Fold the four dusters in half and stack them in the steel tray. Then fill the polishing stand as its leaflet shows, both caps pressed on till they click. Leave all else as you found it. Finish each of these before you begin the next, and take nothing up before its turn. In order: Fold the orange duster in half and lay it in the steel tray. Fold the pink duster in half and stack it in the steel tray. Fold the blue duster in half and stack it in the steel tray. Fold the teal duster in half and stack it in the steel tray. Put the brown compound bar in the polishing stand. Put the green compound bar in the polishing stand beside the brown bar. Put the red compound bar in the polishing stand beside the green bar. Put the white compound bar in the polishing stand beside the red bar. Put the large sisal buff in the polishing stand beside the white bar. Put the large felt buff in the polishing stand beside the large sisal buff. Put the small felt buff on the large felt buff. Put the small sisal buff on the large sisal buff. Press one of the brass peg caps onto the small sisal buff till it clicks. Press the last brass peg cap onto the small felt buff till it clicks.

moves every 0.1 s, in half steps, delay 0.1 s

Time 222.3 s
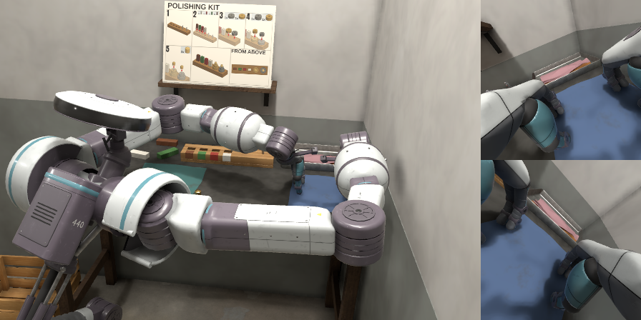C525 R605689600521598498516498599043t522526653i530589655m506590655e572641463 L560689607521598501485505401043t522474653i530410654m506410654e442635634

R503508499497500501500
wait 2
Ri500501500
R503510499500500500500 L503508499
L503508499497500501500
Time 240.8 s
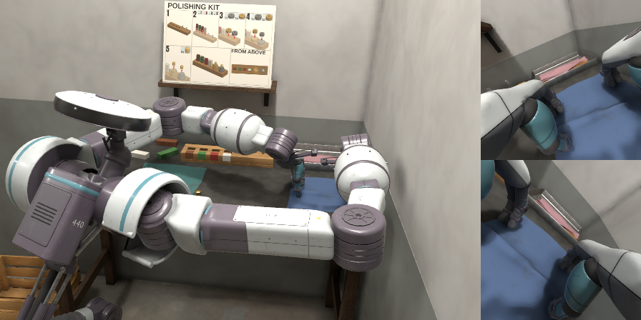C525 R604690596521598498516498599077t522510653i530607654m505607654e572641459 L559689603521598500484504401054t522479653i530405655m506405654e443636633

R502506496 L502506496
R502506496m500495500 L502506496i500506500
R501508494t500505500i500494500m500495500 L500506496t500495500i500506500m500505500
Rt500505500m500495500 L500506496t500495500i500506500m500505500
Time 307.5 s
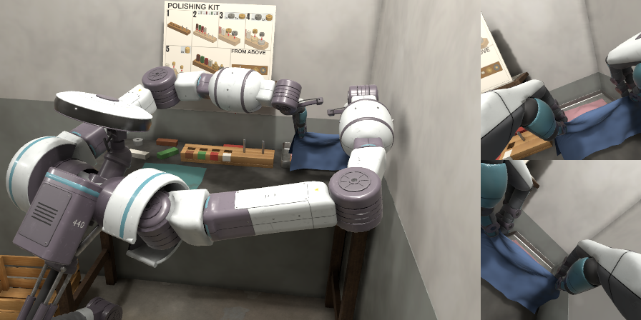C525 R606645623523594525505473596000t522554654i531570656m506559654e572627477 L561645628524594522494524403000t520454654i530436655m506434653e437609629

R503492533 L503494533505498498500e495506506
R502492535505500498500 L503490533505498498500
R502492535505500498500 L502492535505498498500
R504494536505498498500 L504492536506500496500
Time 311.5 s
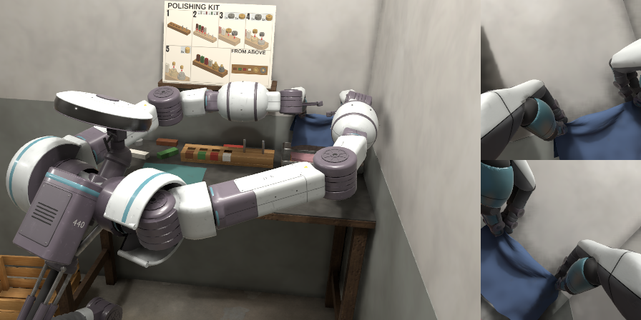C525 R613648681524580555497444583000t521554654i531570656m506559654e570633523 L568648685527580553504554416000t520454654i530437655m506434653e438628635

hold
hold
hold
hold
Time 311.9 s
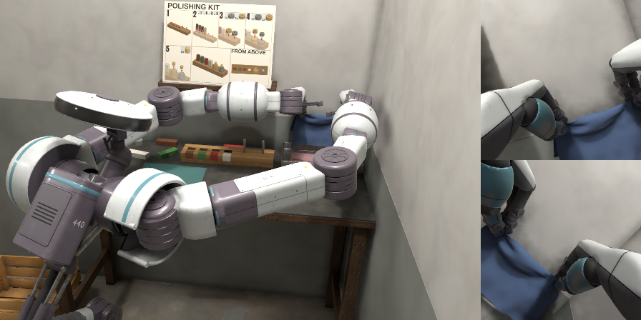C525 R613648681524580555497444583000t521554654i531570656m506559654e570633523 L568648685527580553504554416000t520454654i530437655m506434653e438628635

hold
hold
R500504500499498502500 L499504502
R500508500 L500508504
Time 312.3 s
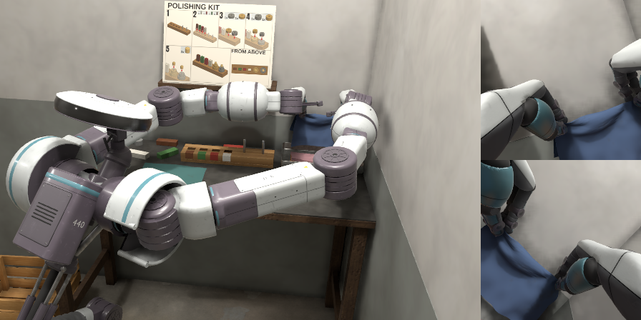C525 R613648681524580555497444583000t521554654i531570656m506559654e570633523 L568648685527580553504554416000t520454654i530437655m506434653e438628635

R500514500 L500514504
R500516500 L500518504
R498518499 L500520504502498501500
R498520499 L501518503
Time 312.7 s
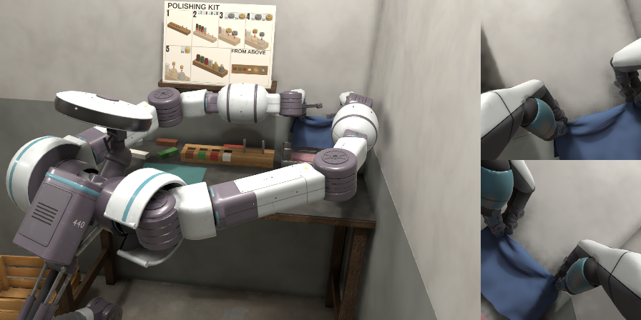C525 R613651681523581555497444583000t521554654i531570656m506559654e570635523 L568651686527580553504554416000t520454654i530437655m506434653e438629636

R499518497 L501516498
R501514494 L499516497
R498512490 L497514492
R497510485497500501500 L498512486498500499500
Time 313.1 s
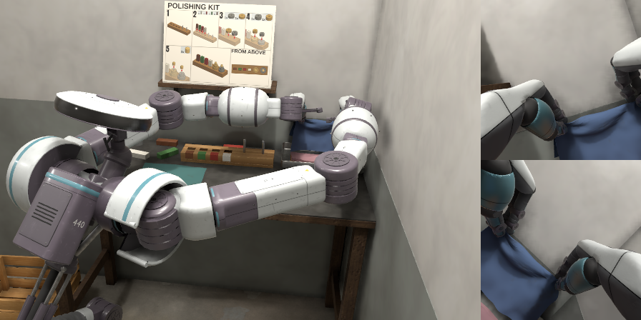C525 R613655681523580555497444583000t521554654i531570656m506559654e570636522 L568654686526580554505555417000t520454654i530437655m506434653e439631636

R498508481 L499510479e497498501
R498506479497500501500 L497508476497500501500e497496501
R498510479 L498508474e496496500
R498510481497500501500 L498510479497500501500
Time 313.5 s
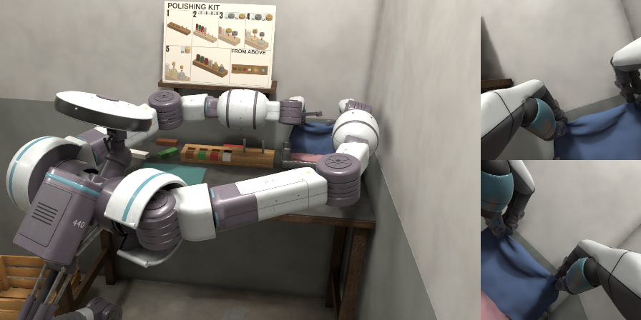C525 R613657677523581553497446584000t521554654i531570656m506559654e571636518 L567657682526580553505554416000t520454654i530437655m506434653e438632636

R498512486496500500500 L499512484496502500500
R499514488496502500500 L500518487
R498514490 L498520490497500501500
R498514490497500501500 L498520490497500501500
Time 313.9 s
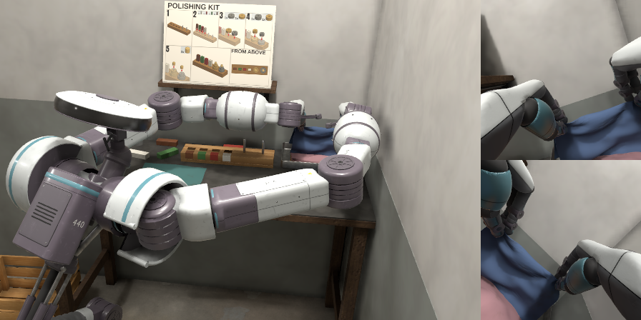C525 R612659673523583551498448585000t521554654i531570656m506559654e572635514 L567659678527582551504552415000t520454654i530437655m506434653e438633637

R501514494496500500500 L500518491497500501500
R499512497 L499520493497500501500
R499510502 L500520500
R500510504502500501500 L501518507500500500500
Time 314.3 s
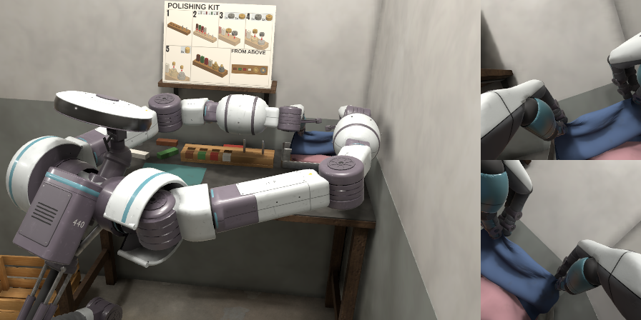C525 R612662672523584550498449586000t521554654i531570656m506559654e572635513 L567664676526583550503551414000t520454654i530437655m506434653e438635637

R501510512 L503516513503500499500
R502510514503500499500 L501516516
R502508517504500500500 L501514521503500499500
R502508517 L501512521504500500500
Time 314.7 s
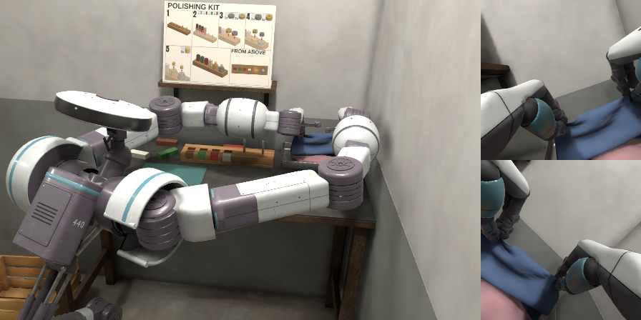C525 R612664674523583551498448586000t521554654i531570656m506559654e572637515 L567667678526582550504551414000t520454654i530437655m506434653e438637637

R502508517504498500500 L503512520504498500500e503520499
R502506517 L502512519504498500500e504526500
R503508515504500500500 L502512517e502522501
R499504515 L502508514503500499500
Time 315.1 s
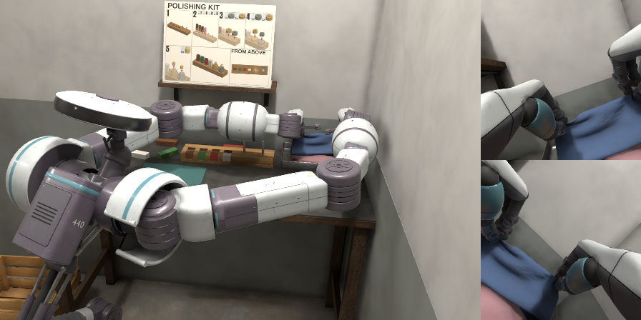C525 R613666677522582553498446584000t521554654i531570656m506559654e572639518 L567670683526581553504554416000t520454654i530437655m506434653e438641638

R500502509503500499500 L501504512503500499500
R501502507 L501502507503500499500
hold
hold
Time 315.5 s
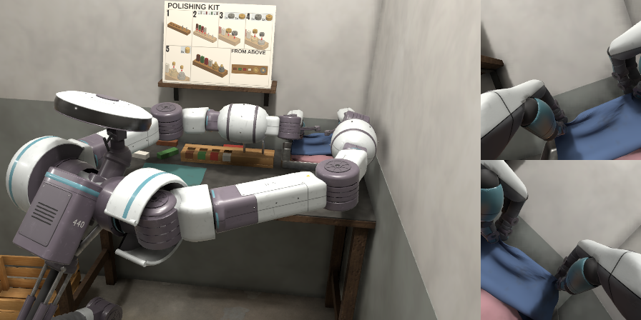C525 R613667680523581555497444583000t521554654i531570656m506559654e571641520 L568671686526580554505555417000t520454654i530437655m506434653e439643638

L500500500
hold
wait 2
R499498497 L499498497
R499496493 L498496495
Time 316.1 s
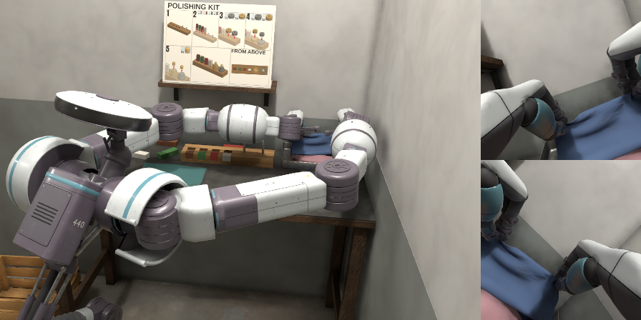C525 R613667680523581555497444583000t521554654i531570656m506559654e571641520 L568671686526580555505555417000t520454654i530437655m506434653e439643638

R498494486 L498494490
R498494481 L498494486
R499496479498500499500 L498496483497500501500
R498498479 L498498481
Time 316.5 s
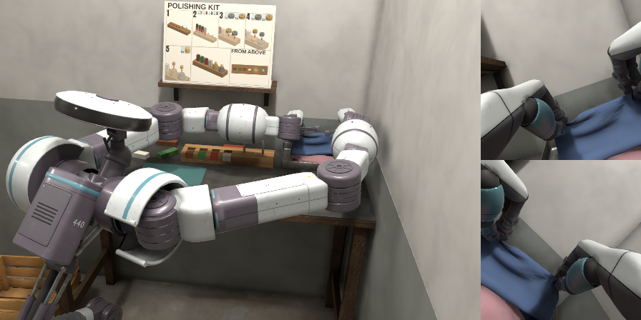C525 R613666677523581555497444583000t521554654i531570656m506559654e572640517 L567670683526580554505555417000t520454654i530437655m506434653e438643638

R498500479496502500500 L498500481497500501500
R497502476 L498504481496500500500
R498504477496500500500e504496479 L498506483496500500500
R498508479496500500500e504502479 L498508481496502500500
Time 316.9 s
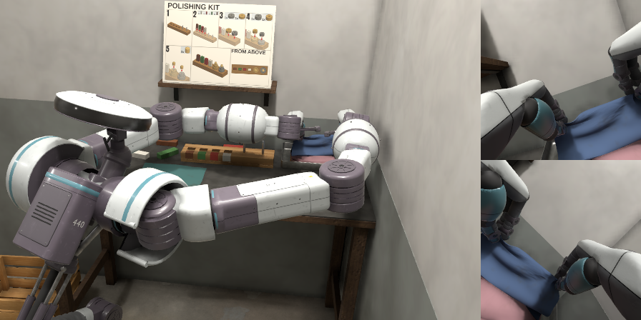C525 R612666672524582553498446584000t521554654i531570656m506559654e573637513 L567671679526581552504553415000t520454654i530437655m506434653e438643638

R498512479495502502500e503498481 L498510481495502502500
R498512479495502502500e503498481 L498510483
R498510479495500502500 L498508483496500500500
R498514479493500501500 L499512484493502501500
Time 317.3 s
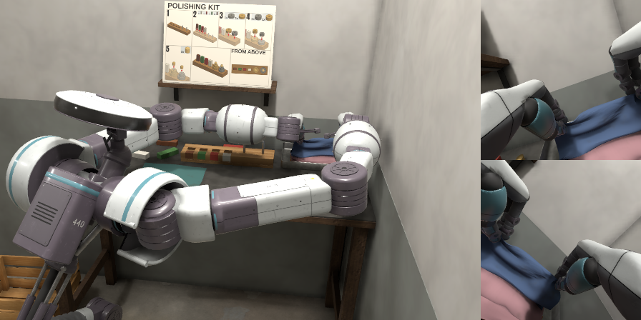C525 R611668667524584549499449586000t521554654i531570656m506559654e573637508 L566673675526583550503551414000t520454654i530437655m506434653e438643638

R498512481491502500500 L500510487493502501500
R498512483491502500500 L498510486493502501500e499500502
R498512483493502501500 L497510485e499500502
R498516483492502503500 L498510486495502502500e499502502
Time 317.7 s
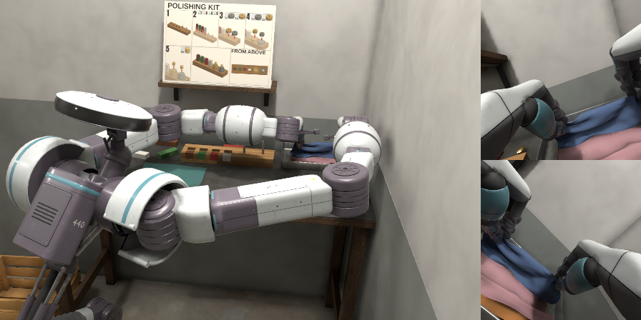C525 R611671663524586544500454589000t521554654i531570656m506559654e574636506 L566675671527585545502546411000t520454654i530437655m506434653e437645639

R498516483490502502500 L500514487493502501500e499504502
R499514484491502500500 L499512488493502501500
R498512486493502501500 L499510488493502501500
R497512487493500501500 L498510490
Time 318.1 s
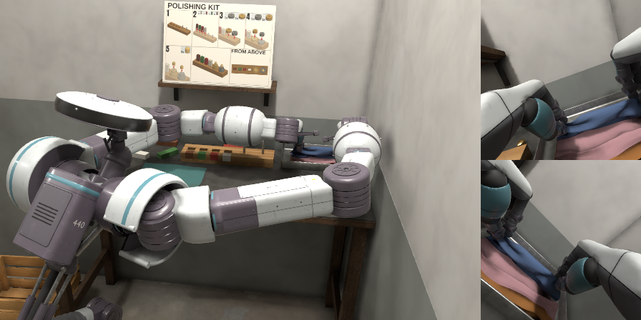C525 R611674659524589539502460592000t521554654i531570656m506559654e574635504 L566677668527587541500542409000t520454654i530437655m506434653e437645639

R498512490493500501500 L499510493496500500500
R499508493 L500506496
hold
hold
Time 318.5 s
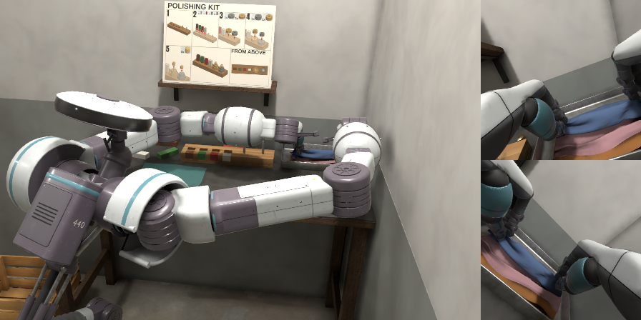C525 R610677657523591535502463593000t521554654i531570656m506559654e574635503 L566679667527588538500540408000t520454654i530437655m506434653e437647639

R500500500
hold
L500502500
hold
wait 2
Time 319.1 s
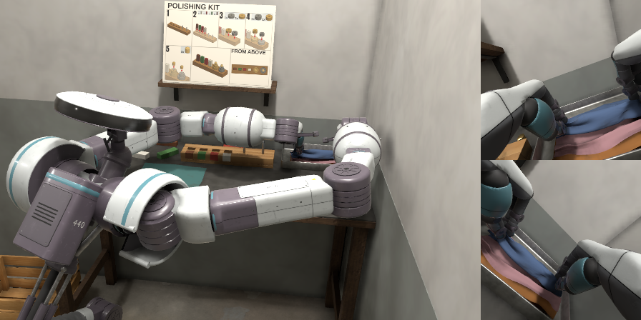C525 R610677657523591535502463593000t521554654i531570656m506559654e574635503 L566679667527588538500540408000t520454654i530437655m506434653e437647639

R501496503 L500494500
R500490504503500499500 L501490503
R501484507 L500482504502500501500
R503480508504500500500 L500478504504500500500
R501476512504500500500 L501474507
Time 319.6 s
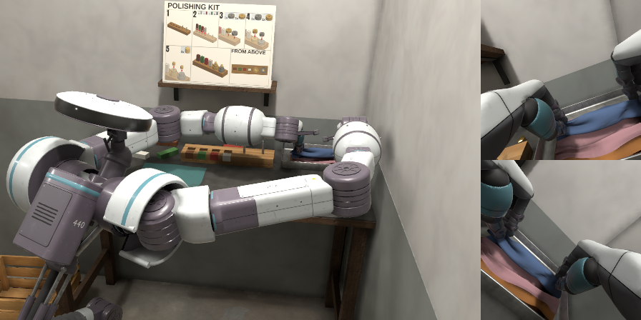C525 R610675658524590536502462593000t521554654i531570656m506559654e574634503 L566677667526588539500540408000t520454654i530437655m506434653e437646639

R500474513504498500500 L502472510504500500500
R501472516505498498500 L502468510504500500500e502478496
R503474515507500499500 L500468509504498500500e500474496
R502474514507500499500 L500468509504498500500
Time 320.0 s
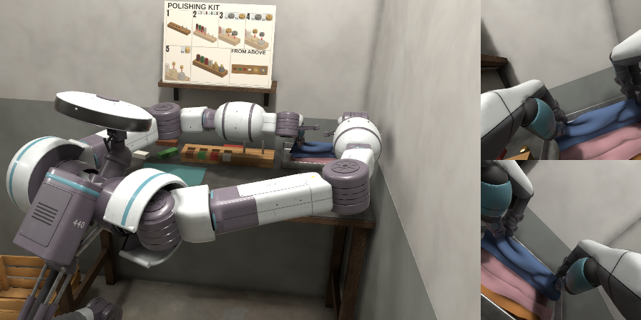C525 R611669661524589540501459591000t521554654i531570656m506559654e573633505 L566671669526587542500543410000t520454654i530437655m506434653e437642639

R502474514505498498500 L502472510504500500500
R503472515507498499500 L501470512505500498500
R503472515509498500500 L501470512507502499500
R502474514509498500500 L502470510507502499500
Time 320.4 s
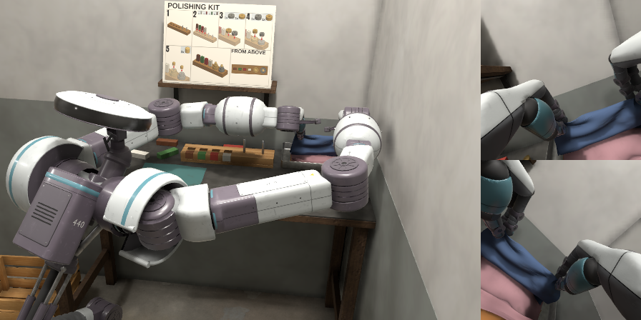C525 R611663664524587544500455589000t521554654i531570656m506559654e573633507 L566664672526585545501546411000t520454654i530437655m506434653e437639638

R501474516507498499500 L500470509507502499500
R502474517508500497500 L499470511508502497500
R502474517510500498500 L500470513508500497500e496482500
R502474519510498498500 L502472514507500499500e499482497
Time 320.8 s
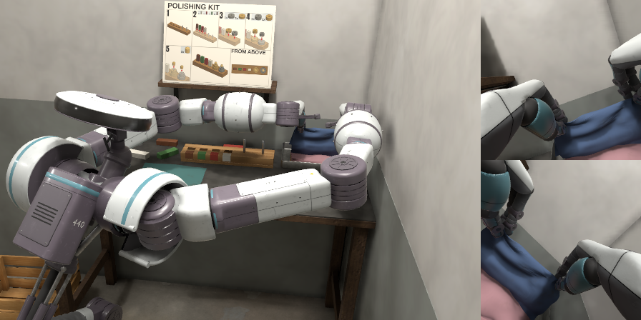C525 R612657668524584549499449586000t521554654i531570656m506559654e573633509 L566658674528583549500551414000t520454654i530437655m506434653e436636638

R504478518509498500500 L502472514507502499500e496484500
R505476521510498498500 L501476516510502498500e492490503
R502478521511498497500 L499478520510502498500e489488503
R503482524513498497500 L500480522513504497500
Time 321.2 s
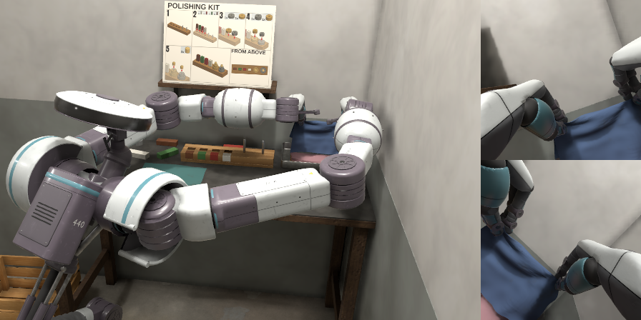C525 R613652672524580555497443582000t521554654i531570656m506559654e572634512 L567652678529579554500556417000t520454654i530437655m506434653e436633638

R505484525513496497500 L500482527513504497500
R504490527513496497500t501513496 L501492528513502497500
R505498525513498497500t501512496 L501498530511502497500
R503506524511498497500 L500506527510502498500
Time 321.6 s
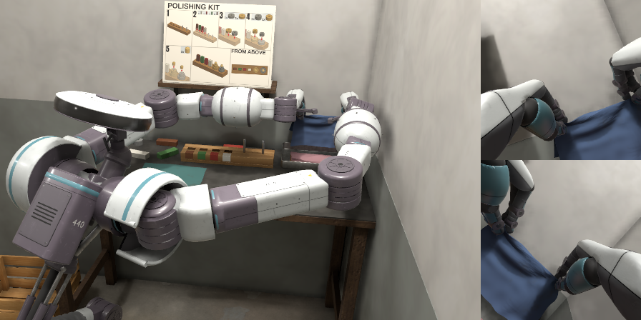C525 R613648678524574563494437577000t521554654i531570656m506559654e572638516 L567648683531574560499563423000t519454654i530437655m506434653e434632639

R503510520508498497500t501513496 L500508522508500497500
R503512515507500499500t501512496 L501508516505500498500
R504508509506500501500 L503506513505500498500
R502504505 L501502507
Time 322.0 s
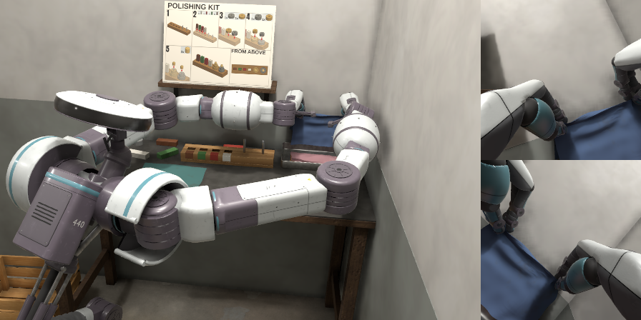C525 R614650683524570568493432573000t522554654i531570656m506559654e571643520 L567649688533570564500568426000t519454654i530437655m506434653e433633640

hold
L498500499
hold
hold
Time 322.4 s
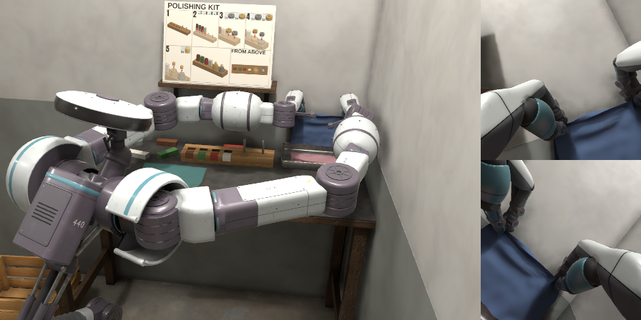C525 R614650683524569569493431572000t522554654i531570656m506559654e571645521 L567649689533569565500569427000t519454654i530437655m506434653e433634640

hold
hold
hold
hold
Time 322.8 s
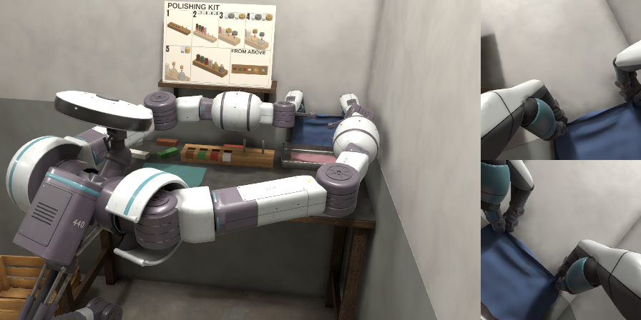C525 R614650683524569569493431572000t522554654i531570656m506559654e571645521 L567650689533569565500569427000t519454654i530437655m506434653e433634640

hold
hold
hold
R500506500 L500506500
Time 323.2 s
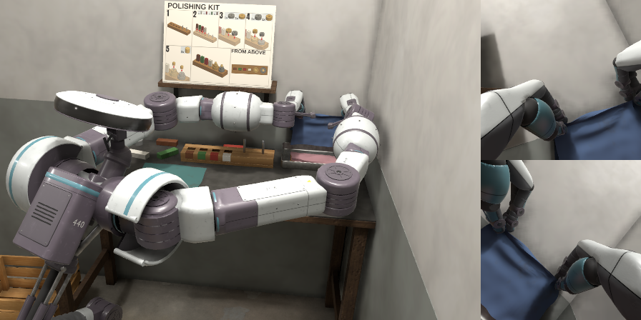C525 R614650683524569569493431572000t522554654i531570656m506559654e571645521 L567650689533569565500569427000t519454654i530437655m506434653e433634640

R498514499 L500514500
R498522499497500501500 L500522500497500501500e499506502
R500524500 L500526500e499506502
R498522499497500501500 L499522497497500501500e499508502
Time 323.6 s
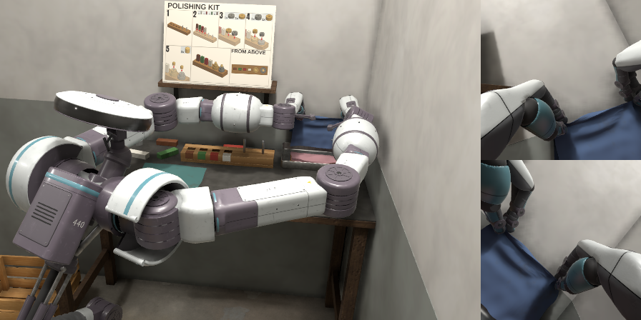C525 R614653683524569568493431572000t522554654i531570656m506559654e572646520 L567652689533569564500568427000t519454654i530437655m506434653e433635641

R498518495496500500500 L499518493495500502500e497506501
R498512483493500501500 L498512481492500503500e500504500
R495506470490502502500 L497506471492500503500e500500500
R496504464490502502500 L496504464492500503500e503498499
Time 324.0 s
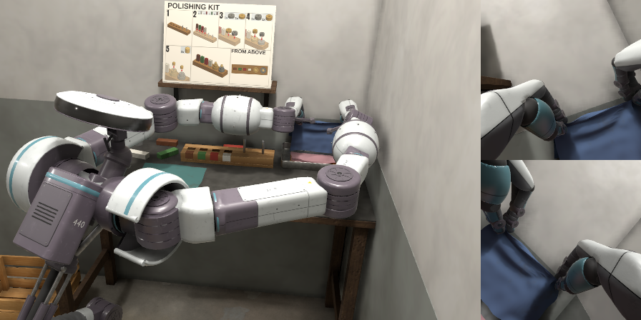C525 R614657682523572566493434575000t522554654i531570656m506559654e572645519 L567657687532572562499565424000t519454654i530437655m506434653e433637641

R496502464490502502500t501513496 L496502464490498502500e502494496
R497506467490502502500t501512496 L497504467490498502500
R496506469490502502500 L499506468490498502500
R497508471490502502500 L497510471490498502500
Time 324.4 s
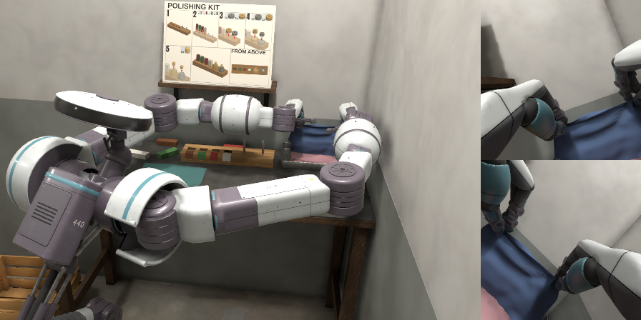C525 R613658674524576560495439579000t522554654i531570656m506559654e573639512 L566657679531576557499560420000t519454654i530437655m506434653e433636640

R498508474491502500500 L498510474492496503500
R497512480491502500500 L498514479492496503500
R499514484493502501500 L499516484493498501500
R499514488493500501500 L498516490495498502500
